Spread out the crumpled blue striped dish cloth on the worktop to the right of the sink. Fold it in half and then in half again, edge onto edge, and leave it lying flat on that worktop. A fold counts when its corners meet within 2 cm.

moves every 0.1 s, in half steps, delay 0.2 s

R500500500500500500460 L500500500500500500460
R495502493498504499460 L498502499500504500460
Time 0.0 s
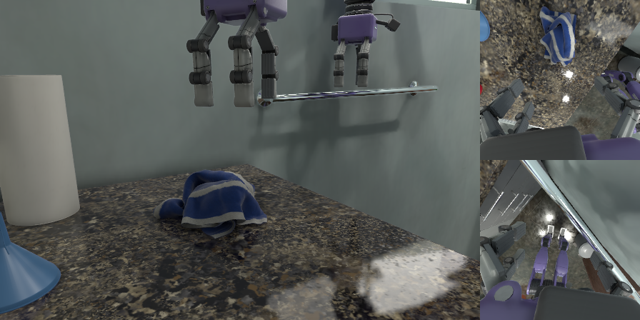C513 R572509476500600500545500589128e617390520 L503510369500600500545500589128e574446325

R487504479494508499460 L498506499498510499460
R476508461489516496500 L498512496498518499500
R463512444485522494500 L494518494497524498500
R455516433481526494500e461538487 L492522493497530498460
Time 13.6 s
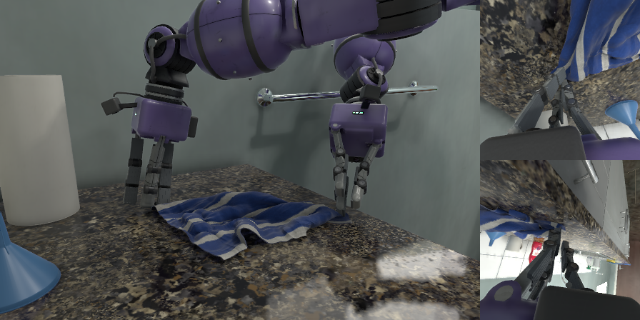C513 R540545375469559426593502463008e585456482 L459550394478597490540500408004e549478369

Re503524506
hold
Re502524505
hold
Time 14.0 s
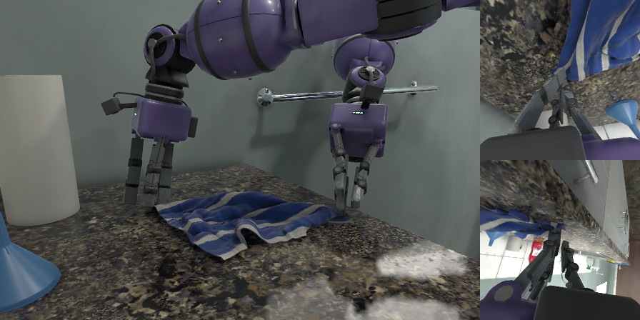C513 R540545375469559426593502463008e585459483 L458550394478597490540500408004e549478369

Re502524505
hold
Re504524505
R507520499 L498502496
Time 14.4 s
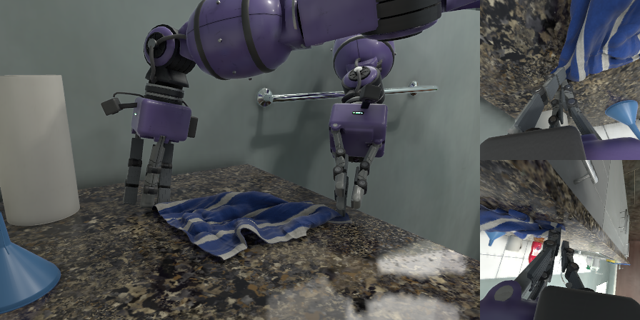C513 R540545375469559425593502463008e585461485 L458550394478597490540500408004e549478369

R507512499e501510503 L497494498
R507502499 L497484498
R504490500 L498474499
R503476499 L500462500
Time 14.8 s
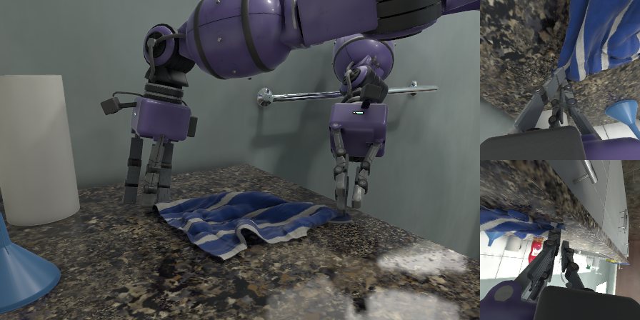C513 R540545375469559425593501463008e586464487 L458549394478597490540500408005e549477368

R503456499 L503446499e498468487
R498442503501504498500 L506432490501496498500
R483440518506512494500 L516430463505488491500
R473452528509520492500 L530444439509480484500
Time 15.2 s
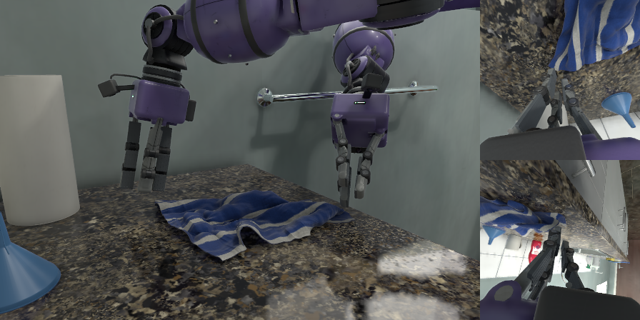C513 R541539375470560426593500463008e585458488 L458541393478597490540500408008e549473365

R463468532512526491500e500440491 L534456423512474484500
R460486537513530489500 L537470418510472483500
R459494539513530489500 L537476422510472483500
R458494538513530489500 L531476433509474484500
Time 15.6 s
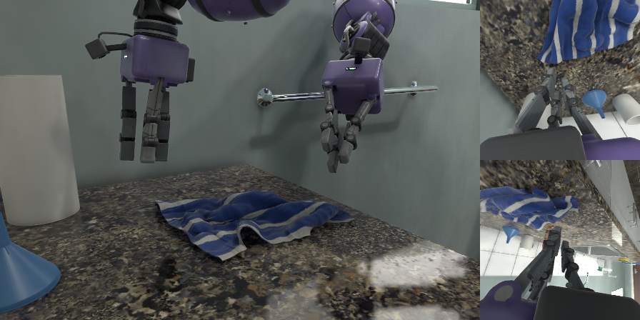C513 R535528380463566434587499450008e585443487 L463527382487599494552502415008e551466357

R460496537513530489500e504468472 L524484449507482488500
R462496538513528489500e503482479 L514492467505488491500
R463498537512526491500e503484479 L506496485
R466496531511524493500
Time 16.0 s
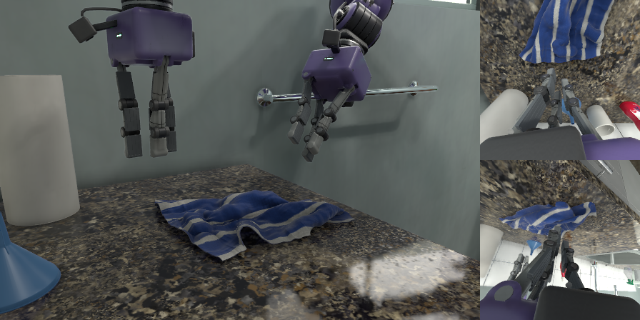C513 R526527388456575451573498431008e586434481 L470522367498600500567501425008e554462350

R478500522508518493500
R486498513505512496500
R494500506503506499500 L500502500
hold
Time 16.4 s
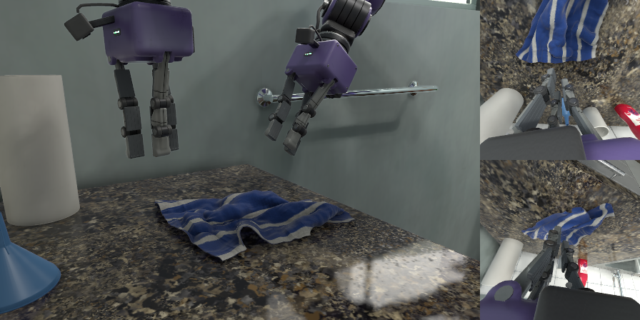C513 R519526395454581465560499420008e586431477 L471521365500600500569500427008e554462349

hold
hold
hold
R500502500
L502500501
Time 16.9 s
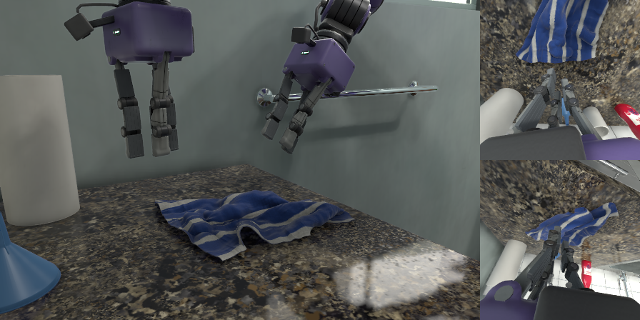C513 R518526396453582467558500418008e586431477 L471521365500600500568500427008e554462350

hold
R500502500 L502500501
hold
hold
R492514493 L509510489496500502500
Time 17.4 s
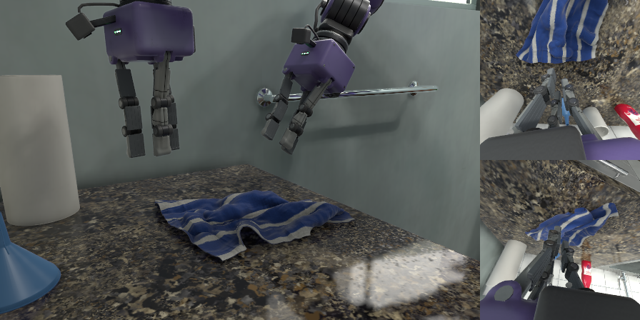C513 R518526396453582467558500418008e586431477 L472521366500600500568500427008e554462349

R485530482500502500500e494544485 L520518477494500506500
R477548471500504500500e492578482 L533530461491500511500
R471556465500504500500e494596478 L544538451488500514500
R476550473500504500500e498586478 L553548447488500514500
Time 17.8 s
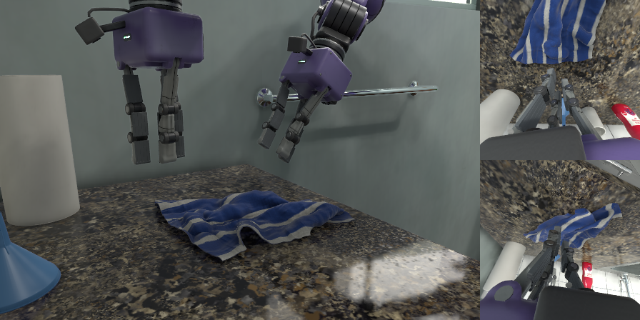C513 R516530393453582467557500418008e586436475 L475524362496600497568500427008e557462345

R483532481e502562485 L553550447489500512500
R491512492e504530493 L548550451493500508500
Re501512498 L542554459495500504500
L528540470
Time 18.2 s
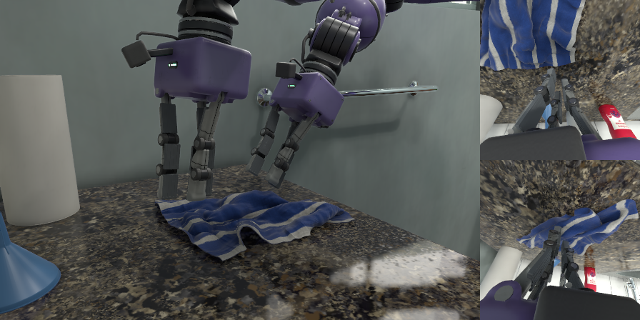C513 R511539388453582469555500417008e585453471 L485534351486598487568500427008e570459329

L518528480
L508512491
hold
hold
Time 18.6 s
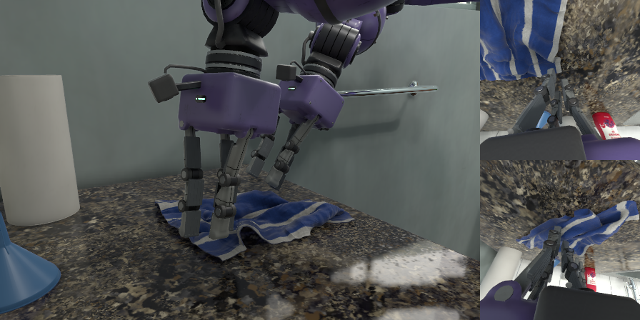C513 R511540388452582468555500417008e585455471 L491542345485598486568500427008e575457324

hold
R498514499 L499514502
R498526499 L500528500
R500532500 L500532500
R500526500 L500528500
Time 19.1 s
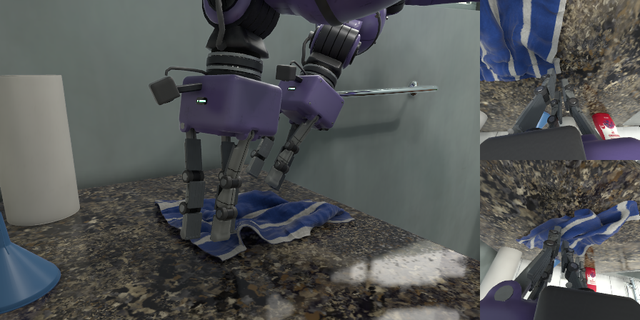C513 R511541388452582468555500417008e585456470 L491543345485598486568500427008e575457324

R502524501 L500526500
R501520503 L501522498
R501516514 L499516497
R501516531 L498516495
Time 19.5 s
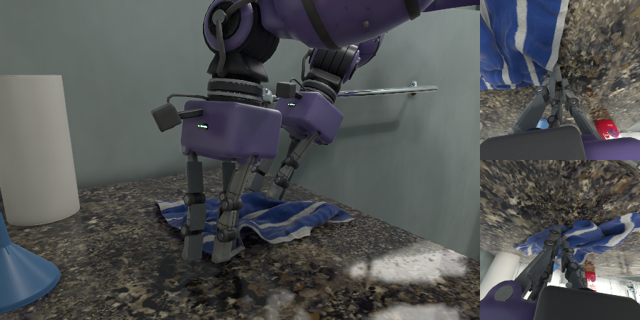C513 R511546388452582468555500417008e586460469 L491549345485598486568500427007e575461325

R499516546 L497516494
R500514553 L496516491
R501512556e496488548 L494516490
R501508556500502500497e497484546 L493514487
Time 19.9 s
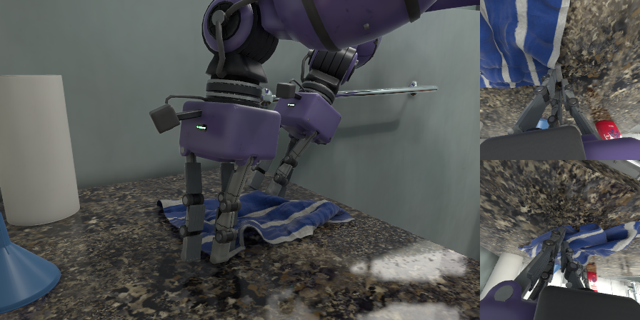C513 R511547392452582468555500417006e585459474 L491549345485598487568501427007e575462325

R499506555 L495514488
R499504555 L495514488
R500502553 L494514490
R500502553501500498504 L494512490
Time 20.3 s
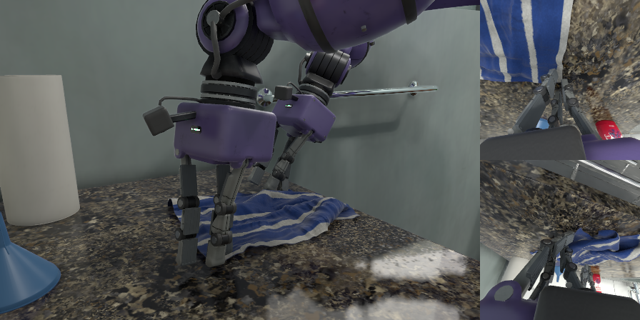C513 R512548405451581468554500416001e585457485 L490549344485598487568501427006e574463325

R499502555 L494512490
R500504553 L497512489
R499504546 L498512492
R499504534 L498510492
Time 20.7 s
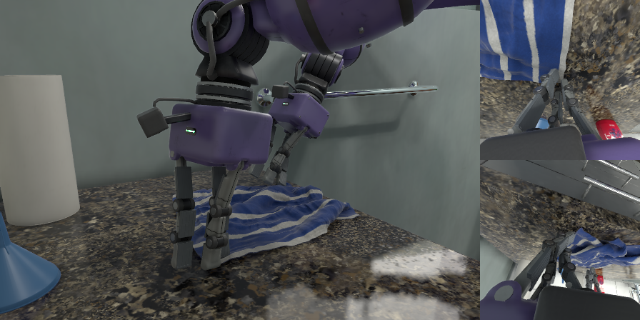C513 R512548417452582468554499416002e586455494 L488550343485598487568501427006e574463326

R499502518
R498502512502500501500
hold
hold
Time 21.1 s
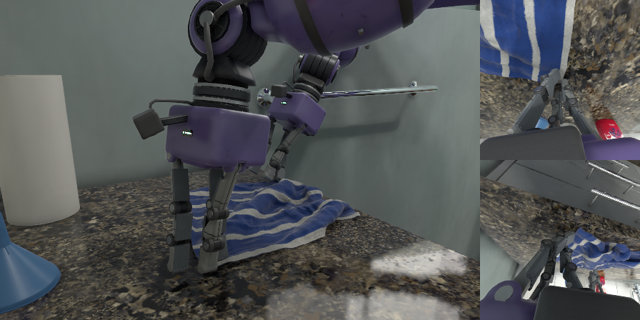C513 R512548424452582469554500416003e587454500 L488550341485598487569501427006e574464326

hold
hold
hold
R494494506 L500500500
R495484502 L500488500
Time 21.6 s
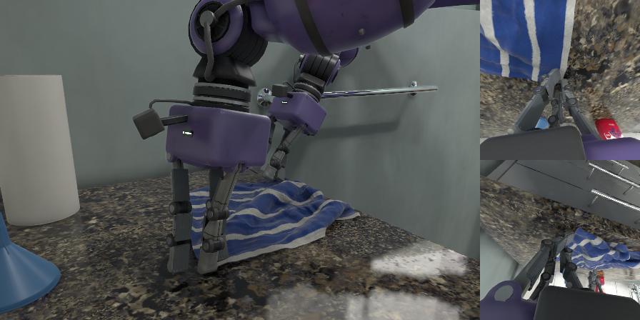C513 R513548423452582469555500416003e587454500 L488550341485598487569501427006e574464326

R496476491 L499478502
R506476478 L498472503e502474497
R522476457 L499460502
R534472436 L498444503500502500500
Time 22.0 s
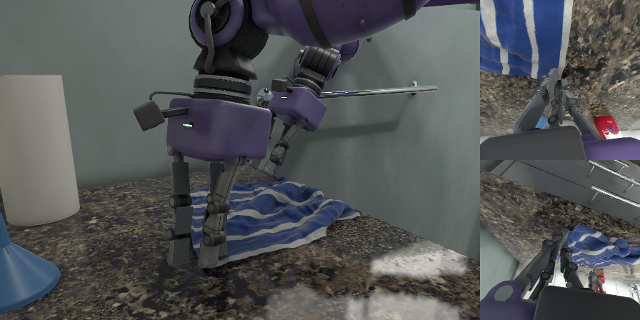C513 R512545422452582469555500416005e586451500 L488547341485598486568500427007e574462325

R543468423500498500500 L488436525501508498500
R547466421497494501500 L478444552501516494500
R548472424495486504500 L466466577502522492500
R548478428492478507500 L459488589505524491500
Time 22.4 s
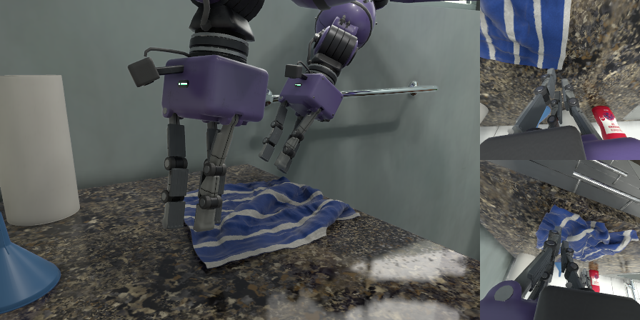C513 R519538410452582469555500416007e585447494 L487536343485598486566500425008e574456325

R547484433489472507500 L458498594505526491500
R544488442490470510500 L458498594502528492500
R542490450490470510500 L458496594502528492500
R540494454488470509500 L458498594504526493500
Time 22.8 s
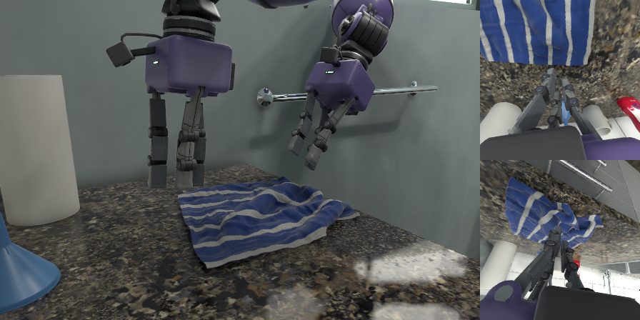C513 R529533396453578459565499424007e585446491 L480531359489599492554499416008e564463336

R535494458489470507500 L459498592504526493500
R532496463492474507500 L459498589504526493500
R525496473494480506500 L461496586504526493500
R517498482495488504500 L466498577503522495500
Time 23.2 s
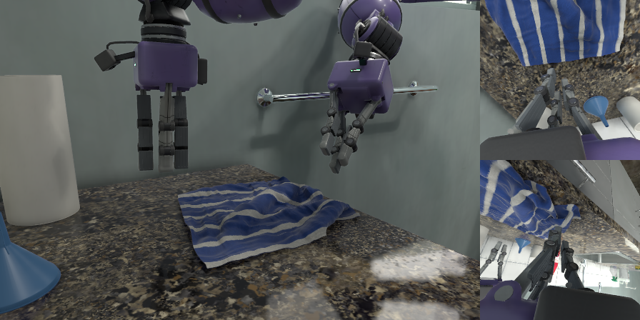C513 R539531384460570441582499443007e585449492 L469530382495600497533499406008e552467355

R507498492496494502500 L474498559502516497500
L484500537501510498500
L491500516500506500500
hold
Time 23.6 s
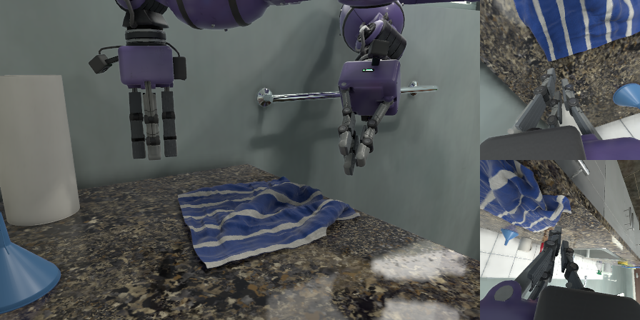C513 R542530379464567435587500451007e585450492 L462530397499600500518500402008e544466379

hold
L500502500
R500502500 L500502500
R498510495 L506510494498496503500
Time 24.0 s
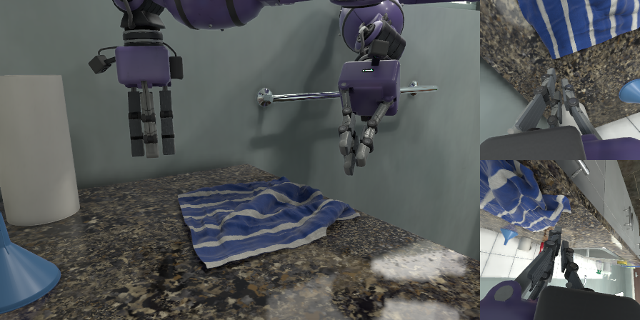C513 R542530379464567435588500452007e585450492 L461529401500600500514500401008e543465383

R500522488 L514518487498492508500
R499534481 L524530477497488514500
R496540479 L532538472496486519500e536524392
R496534482 L537542471498484520500
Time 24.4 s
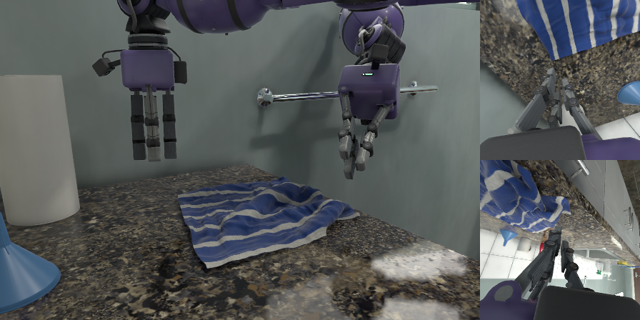C513 R542532378464567435588500452007e585452490 L462532400497600498517499401008e545468376

R499522490 L535538474499486518500
R499510497 L526528483499490513500
L518520489498492508500
L508510493
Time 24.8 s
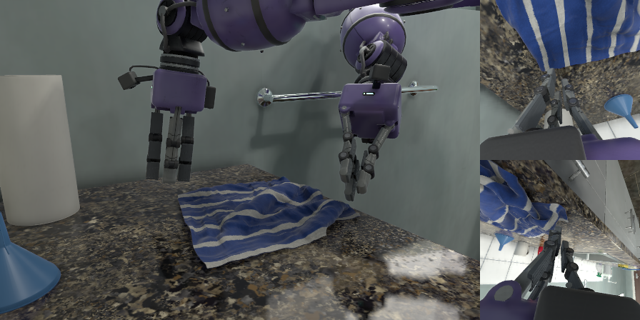C513 R542540374464567435588500452007e585458486 L469540394482598495528500404008e553472355

hold
L500500500500500500500
hold
R500500500
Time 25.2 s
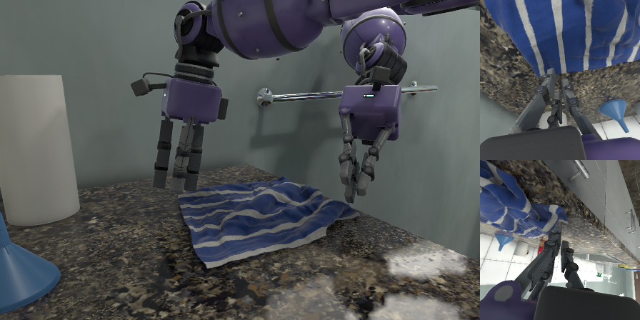C513 R542540374464567435588500452007e585459486 L472543392479597493531500405008e555473351

R500502500 L498502499
R500512500 L498512499
R500522500 L500524500
R500526500 L502530501
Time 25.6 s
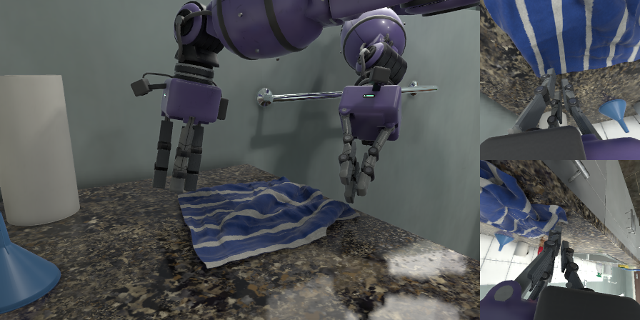C513 R542540374464567435588500452007e585459486 L472543392479597493531500405008e555473351

R500526500 L500528500
R500524500 L500524500
R501520498 L499520497
R503520495 L495518488
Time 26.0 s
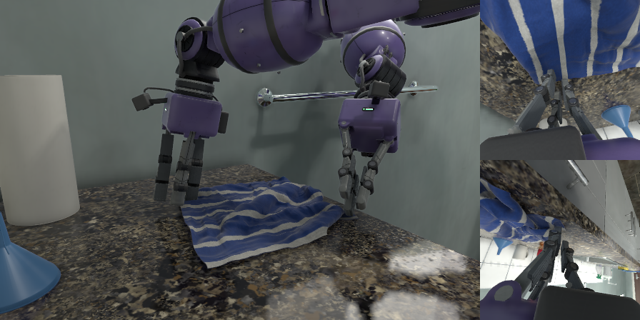C513 R542545374464566435588500452007e585463486 L472549392479597493531500405007e556476352

R504520489 L489518475
R507520483 L482516462
R509520480 L481516457
R510520478 L480516459
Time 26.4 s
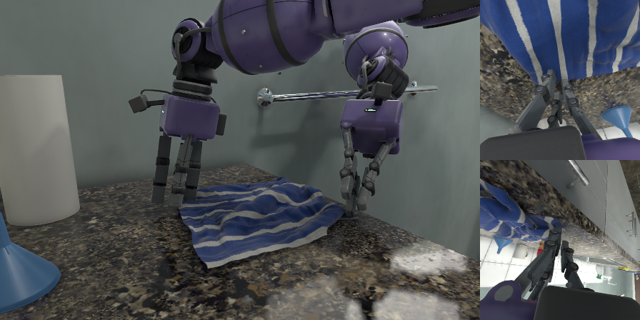C513 R542546374463566435587501452007e586465485 L471549390479598494531501405007e556476352

R510520478 L479516460
R510518478 L476516466
R511518476 L472516468
R512520475 L469516478
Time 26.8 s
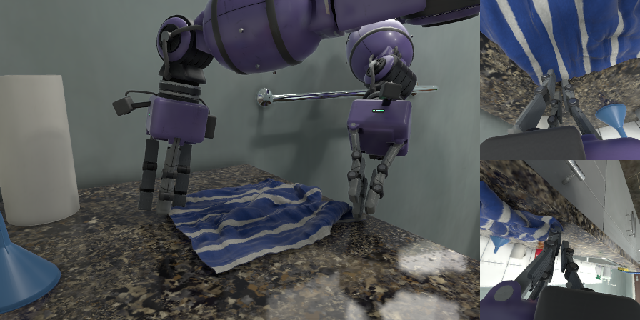C513 R544546370463566435587502452007e586466482 L467549383480598494531501405007e555476352

R512520479 L471516486
R508518486 L482516492
hold
hold
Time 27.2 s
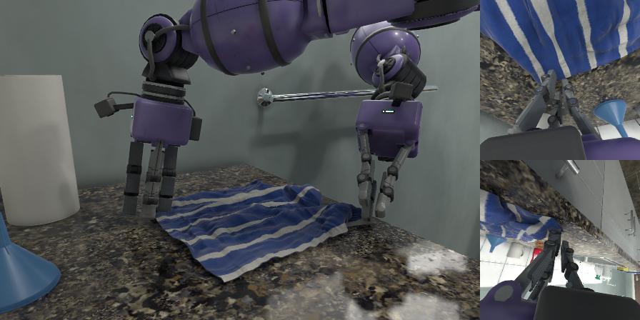C513 R546545367463566435587502452007e586467480 L462549380480598494531501405007e553476357

hold
hold
hold
R507518495 L489514499
R512518495 L486514501
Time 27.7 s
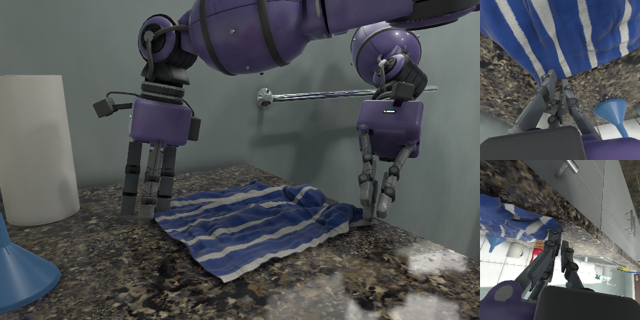C513 R546545366463566435587502452007e586467480 L462549379479598494531501405007e553476357

R514516496 L484512505
R513514498 L485512503
R507504499
R502492501
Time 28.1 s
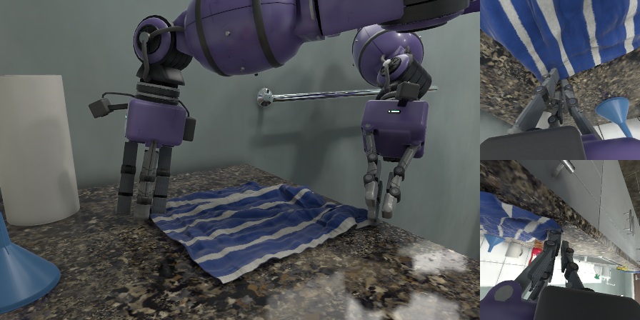C513 R548545366463566435588501452007e586468480 L460549380479598494531500405006e552476360

R490480510e499478511 L498508496
R477468524e496464519
R465460542501502498500e494442527
R454456557502504497500e494428527
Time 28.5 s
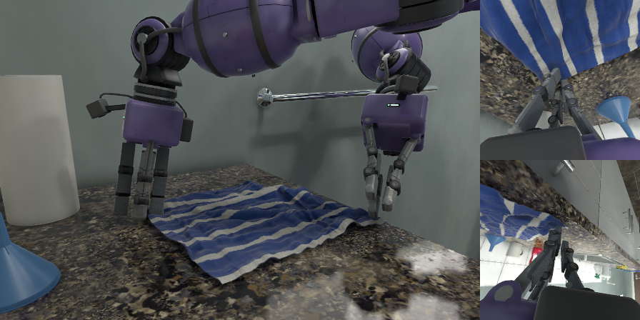C513 R547542368464567435587501451007e586466482 L459550380479598493531500405006e551476361

R445460568506510494500e498422524
R443472573508518491500e501424514
R444486574510524490500e502434505
R444492574513528489500e502444497
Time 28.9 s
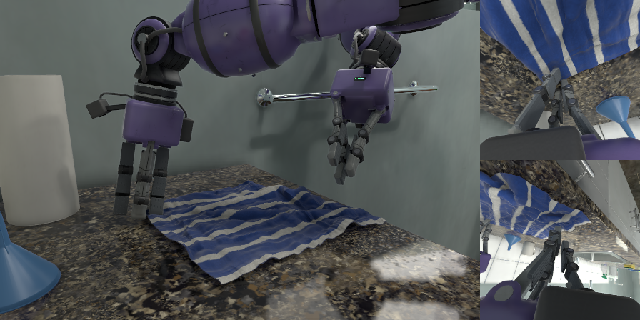C513 R537533381462570439584499446007e585451488 L459550381479597493531500405006e552476361

R447498573514528487500e504454493
R447498573514528487500e504464493
R452498569514528487500
R458500561513526489500
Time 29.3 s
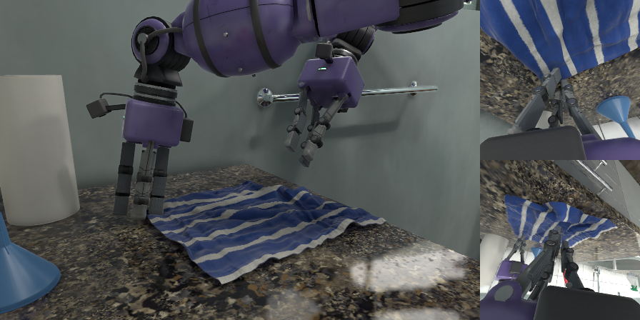C513 R525531397457578454572498430007e585439488 L459550381479597493531500405006e552476361

R467500546508518493500
R479500529505512496500
R490502513504506498500
hold
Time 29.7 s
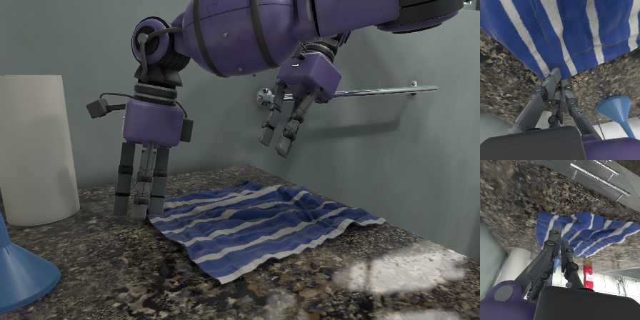C513 R517531409456584468559499419007e586436488 L459550381479597493531500405006e552476361

hold
R498500499
hold
R496502500
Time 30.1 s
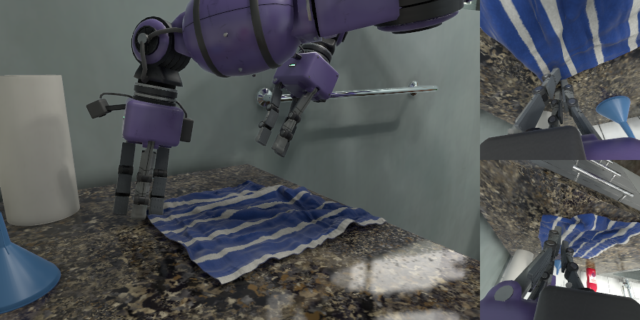C513 R516531410457585469558500418007e586436488 L459550380479597493531500405006e552476361

R483512497
R468524496500502500500
R449536496497504501500
R436542499499504502500
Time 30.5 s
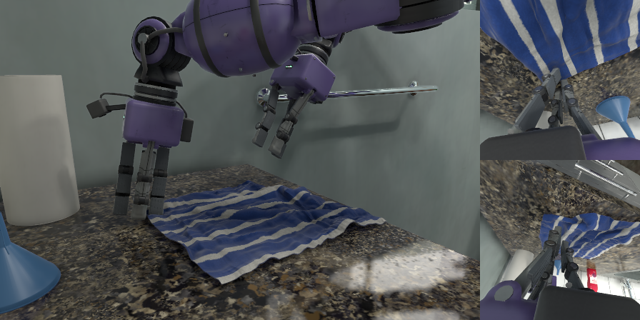C513 R515531410456585470558500418007e586437487 L459550380479597493531500405006e552476361

R447536500499504502500e496554470
R464524498
R482512499
R494504499
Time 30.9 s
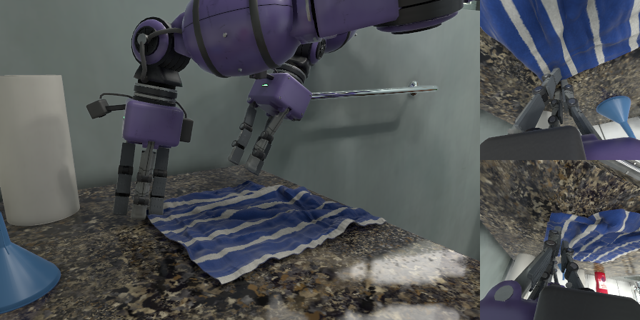C513 R503539410456584470555499417007e584450482 L459550381479597493531500405005e552476361

hold
hold
R498514499
R498526499500502500500
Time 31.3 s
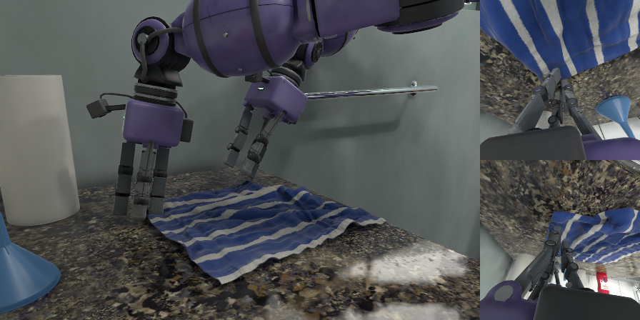C513 R501541409455584470555500417007e584453480 L459550381479597493531500405005e552476361

R500530500
R498528499
R500526500
R502520501
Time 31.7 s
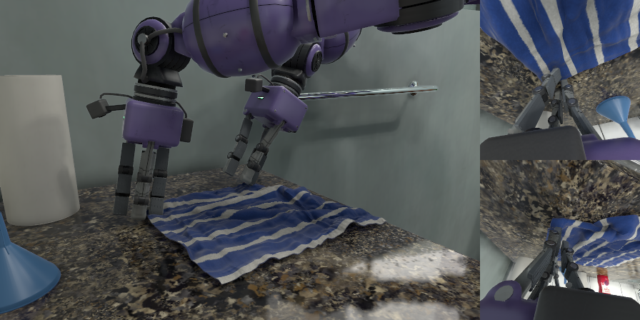C513 R501545409455584470554500416007e585456479 L459550381479597493531500405005e551476361

R510522510
R520522518
R526522524e498480524
R529522526
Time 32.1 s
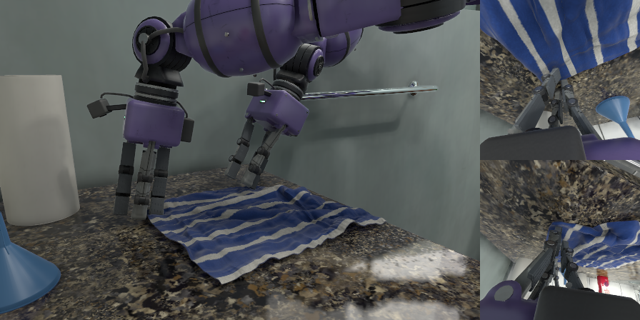C513 R502546411454583470554500416006e585457480 L459550380479597493531500405006e552476361

R531520527
R531520527
R529518526
R527518525
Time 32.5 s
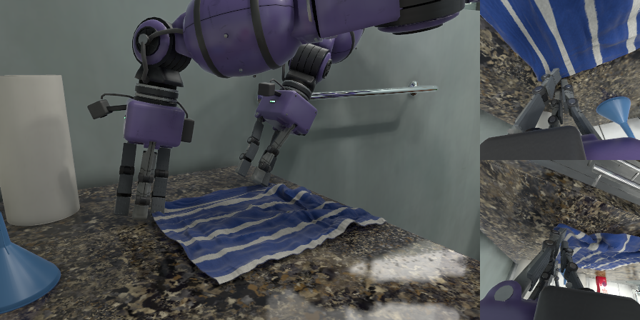C513 R507547415453583470555500416005e584451485 L459550381479598493531500405005e551477361

R519514515
hold
hold
R508514507
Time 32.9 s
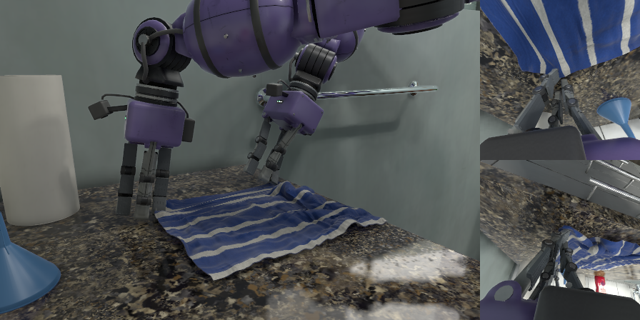C513 R510547418453583469554500416004e585448490 L459550381480598494531500405006e551477361

R506512506 L492504493
R507502504 L494494494
R505492503502504497540 L495482497
R503486499498512495540 L501472507500496500500
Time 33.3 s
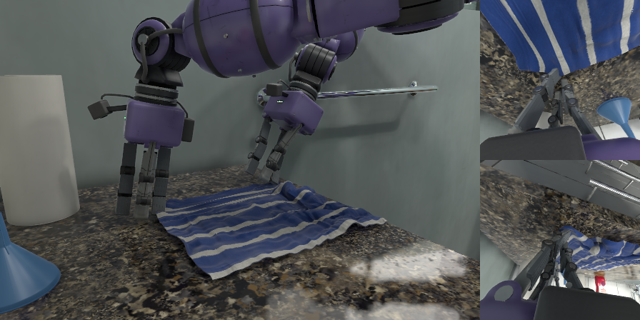C513 R511547419454583470554500416004e585448490 L459550381480598493531500405006e551477361

R503484499495520493540e500484491 L508462518501492498500
R504490500492526491540e501486489 L517454530502486497500
R505492498491532488540e500492491 L521450540503480495500
R507496499491534488530e500496491 L517458535501482494500
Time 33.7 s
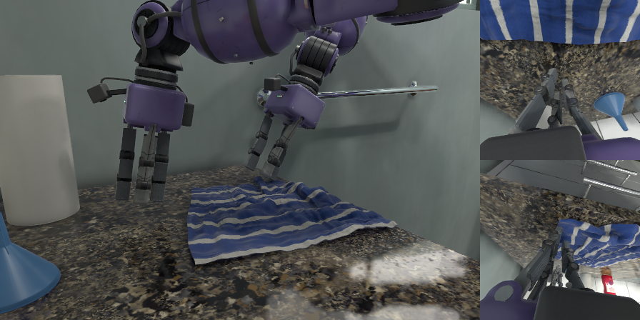C513 R511544419454585473545495411016e585445489 L460543383480598493535500406007e551474360

R507498499491532488500 L511474525500490496500
R505494498491532488500 L505486512501496498500
R508496498491534488500 L502500504501498498500
R508496498493534489500 L500502500
